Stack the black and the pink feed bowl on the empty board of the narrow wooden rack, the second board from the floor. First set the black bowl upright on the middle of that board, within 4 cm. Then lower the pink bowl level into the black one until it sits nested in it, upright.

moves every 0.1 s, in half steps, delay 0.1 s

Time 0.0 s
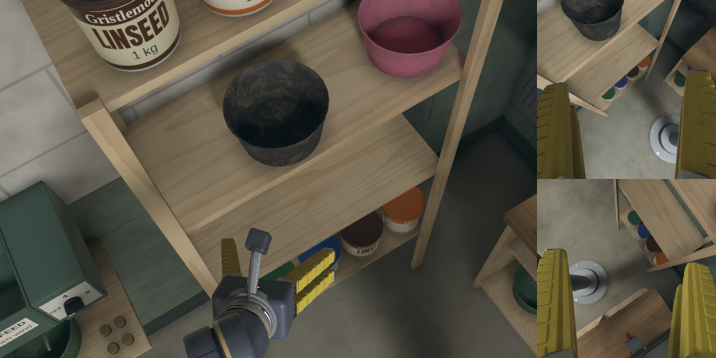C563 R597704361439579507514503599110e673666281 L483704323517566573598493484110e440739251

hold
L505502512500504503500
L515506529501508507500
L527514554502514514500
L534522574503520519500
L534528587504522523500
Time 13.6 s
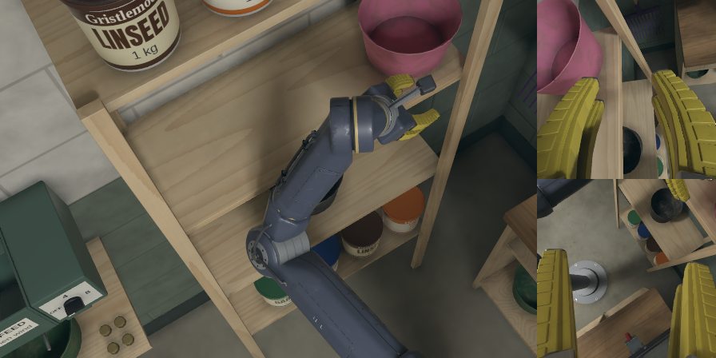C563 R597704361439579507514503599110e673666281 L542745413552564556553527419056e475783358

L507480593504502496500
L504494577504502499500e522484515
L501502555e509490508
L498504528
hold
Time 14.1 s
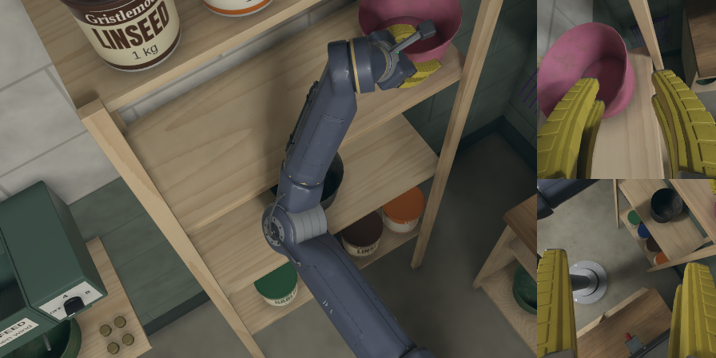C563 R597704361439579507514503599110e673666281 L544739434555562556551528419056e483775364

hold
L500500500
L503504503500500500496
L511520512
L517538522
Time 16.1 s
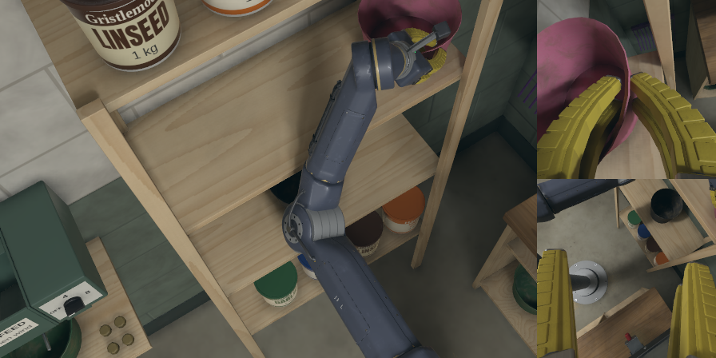C563 R597704361439579506514503599110e673666281 L554757446555562556551528419005e491787368

hold
L500500500
hold
hold
L495484497
L489466494
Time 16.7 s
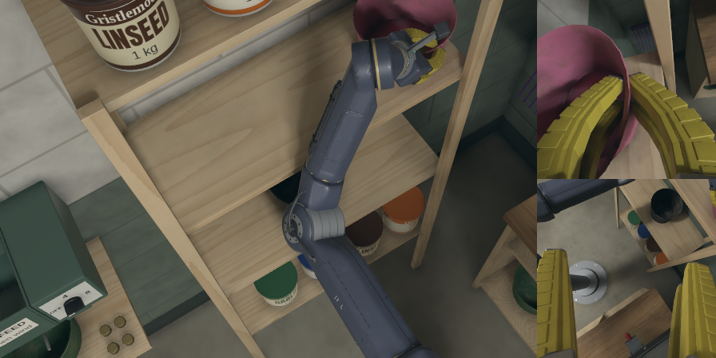C563 R597704361439579506514503599110e673666281 L554757446555562556551528419002e491787368

L488456492
L491460492
L493476495503500500500
hold
hold
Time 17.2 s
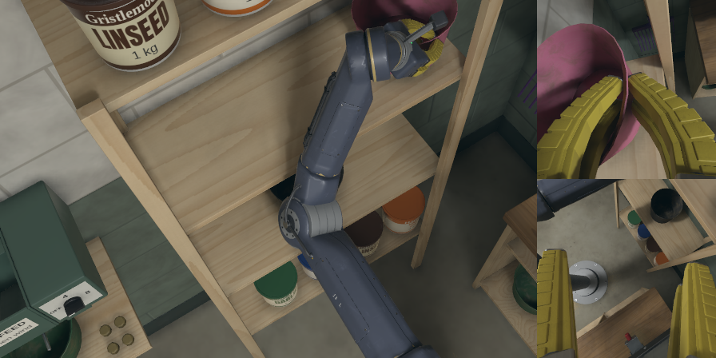C563 R597704361439579506514503599110e673666281 L552748445555562556551528419002e490780368

L500498500
hold
hold
L496500477503502500500
L490498450503506500500
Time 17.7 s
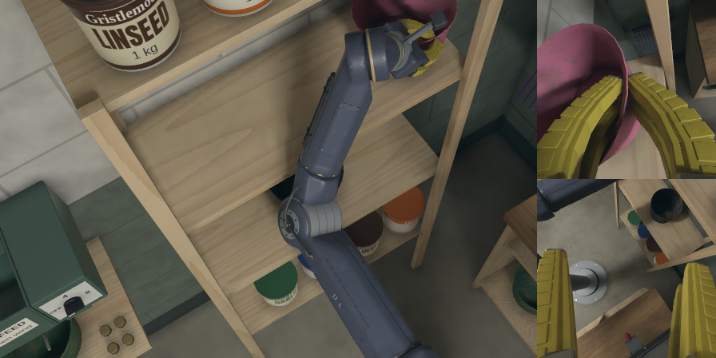C563 R597704361439579506514503599110e673666281 L552748445555562556551528419002e490780368

L485498423503512500500e462518475
L486500406503516500500e458522471
L491500396504516502500e457520466
L497500391504516502500e462516469
L511500392501518501500e473516476
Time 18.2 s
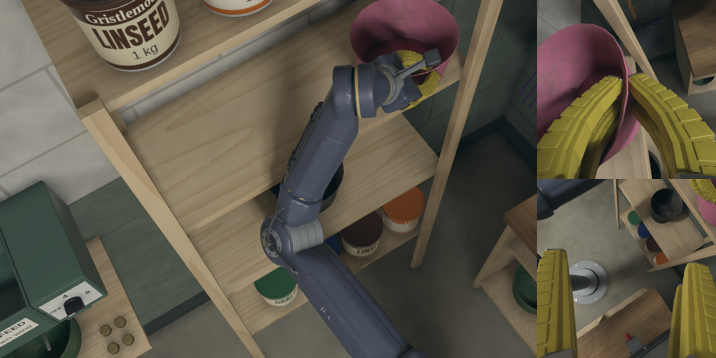C563 R597704361439579506514503599110e673666281 L548748424560560553543531415002e480786361

L525502395501520501500
L534506397503520500500
L537512397503520500500
L535530404503522500500e506538495
L532550413503522500500e509556492
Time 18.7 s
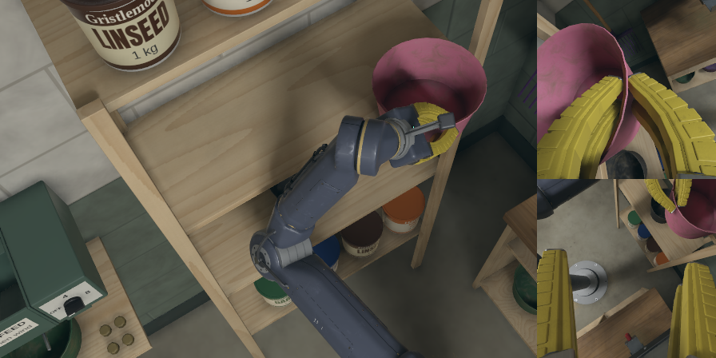C563 R597704361439579506514503599110e673666281 L555749395568559544529534410002e475790356

L528572429503516500500e505572482
L523588448501510501500e502580472
L516600470e498590459
L509604486500504500500e493592447
L503606495500504500500e492592437
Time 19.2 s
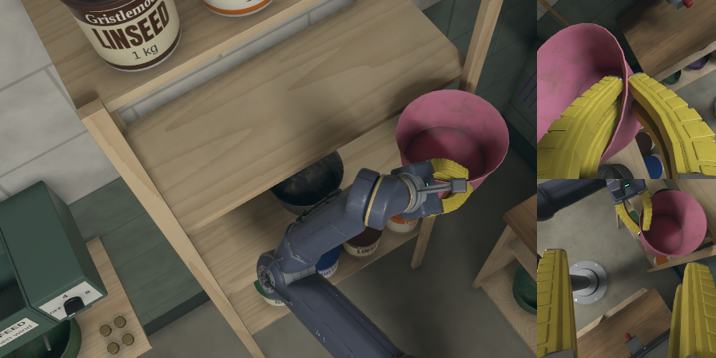C563 R597704361439579506514503599110e673666281 L561770378573558537518536408002e476810350

L499608499e494588430
L499608501500502503500e496584426
L499606501501504501500e499578423
L494604502e498572419
L488604505501502501500e498564416
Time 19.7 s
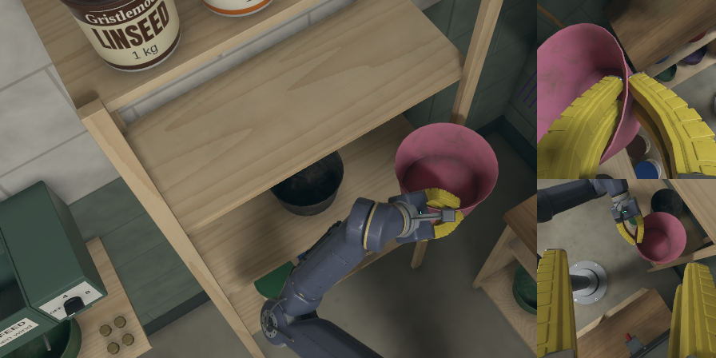C563 R597704361439579506514503599110e673666281 L562800377574558534515535408002e475835330

L477600510501502501500e495552416
L465596518e492540419
L454584527500490500500e496532429
L448570535500478500500e501530438
L436550546501470501500e503522452
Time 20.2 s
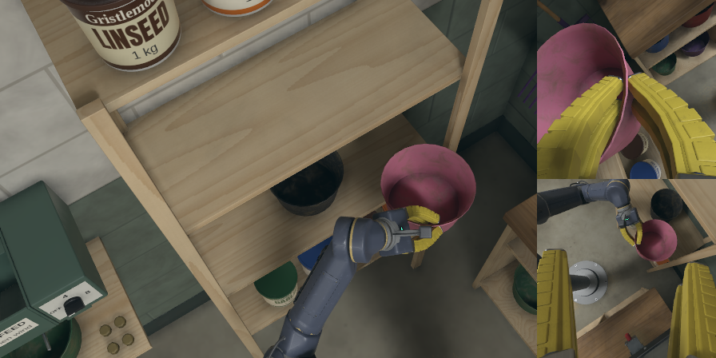C563 R597704361439579506514503599110e673666281 L554827382574558534516535408002e474849307

L425534554501464501500e503516468
L417518560501464501500e500508482
L413506561501466501500e498500494
L410502564501466501500e497496503
L411502566501466501500e498496507
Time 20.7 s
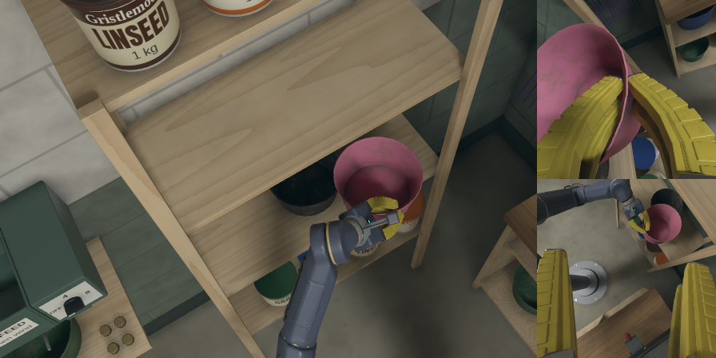C563 R597704361439579506514503599110e673666281 L533836396560558554542535416002e474853299

L411500566501468501500e499494514
L411498566503468500500e500494518
L415498564503470500500e503494521
L421498559501472501500e504494526
L438498547501476501500
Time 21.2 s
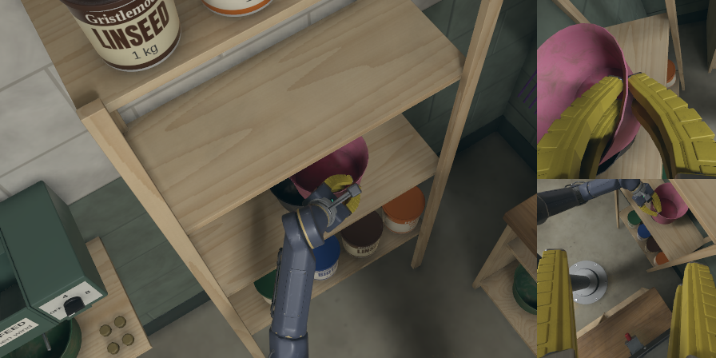C563 R597704361439579507514503599110e673666281 L509837414542558569565534432002e474851303

L457496533501484501500
L478496517503492503500
hold
hold
hold
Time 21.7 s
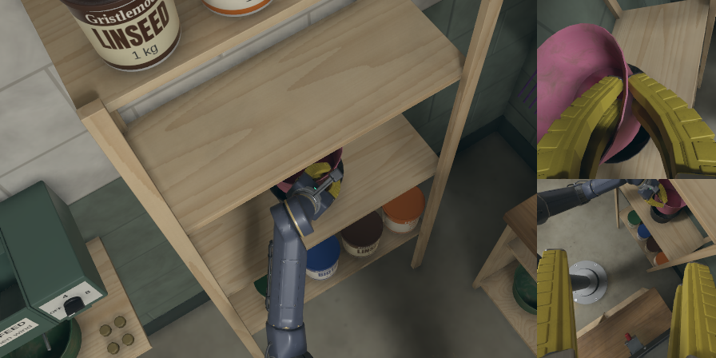C563 R597704361439579506514503599110e673666281 L499837422533558574572535440002e474850306

L500522500
L501546499
L501558499e528532480
L500556500500498500500
L500550500
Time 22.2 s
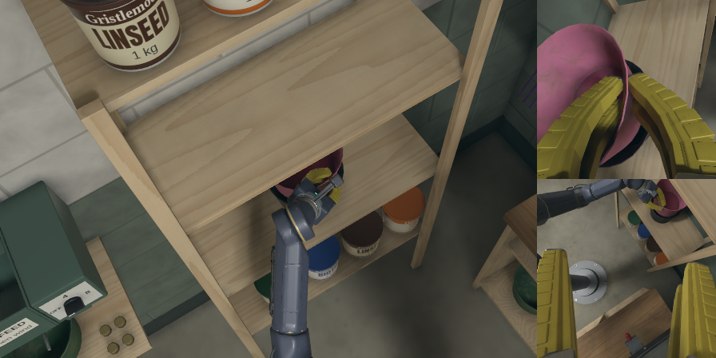C563 R597704361439579506514503599110e673666281 L499846422533558574572535440002e478854303

L500540500
L500532500
L501524499
L501512499
hold
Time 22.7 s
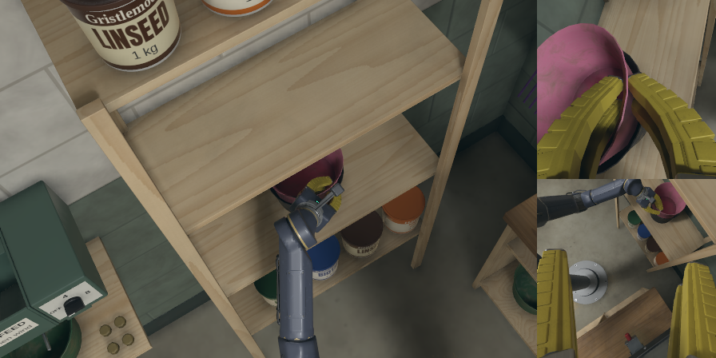C563 R597704361439579506514503599110e673666281 L499856422533558574573535441002e482859300

L499500499
hold
L500500500500500500529
hold
hold
hold
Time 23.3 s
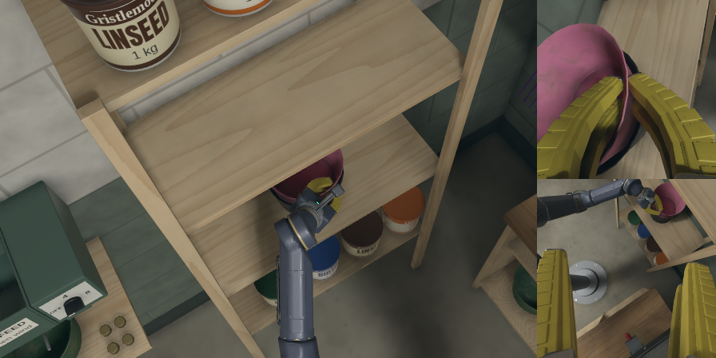C563 R597704361439579506514503599110e673666281 L499857422533559574572535441006e481859300

hold
hold
L497498497500500500506
L491482481e492498488
L484462461500500500512e479492476
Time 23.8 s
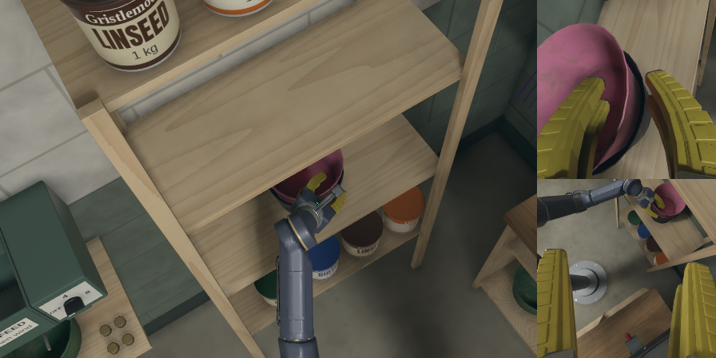C563 R597704361439579506514503599110e673666281 L499856421533558574572535441043e481859299

L480450438e467486457
L482450420e465488440
L499474405e482500422
L515502399e504516408
L530528404
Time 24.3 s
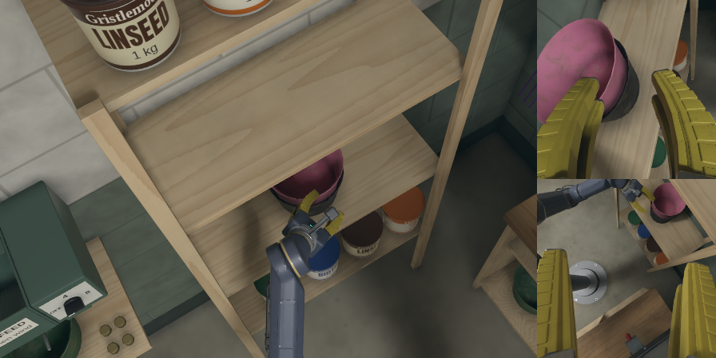C563 R597704361439579506514503599110e673666281 L496846400532558575573535441056e475857286

L536542414499498499500
L534542435
L527534458500498500500
L517520480
hold
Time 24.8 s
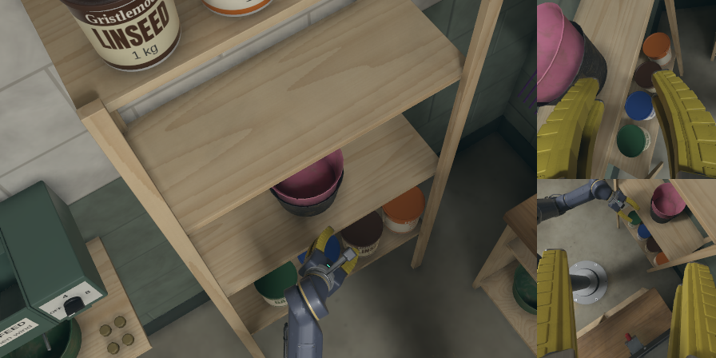C563 R597704361439579506514503599110e673666281 L504856382531558575574535442056e483864264

L500502500
hold
L500500500
hold
hold
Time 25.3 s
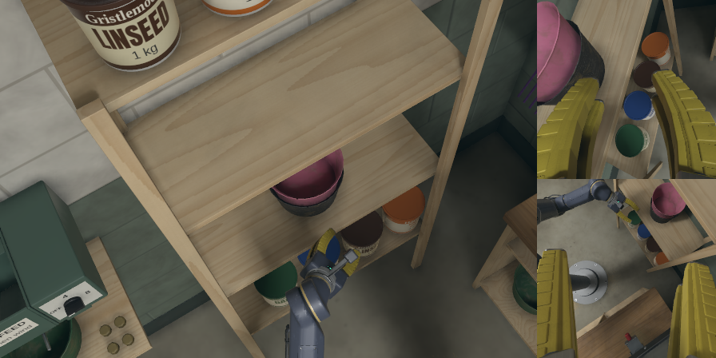C563 R597704361439579506514503599110e673666281 L504856382531558575574535442056e484864263

hold
hold
hold
hold
hold
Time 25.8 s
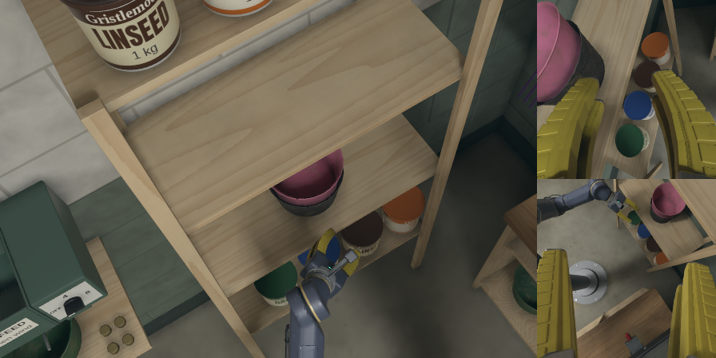C563 R597704361439579506514503599110e673666281 L504856382531558575574535442056e484864263

done
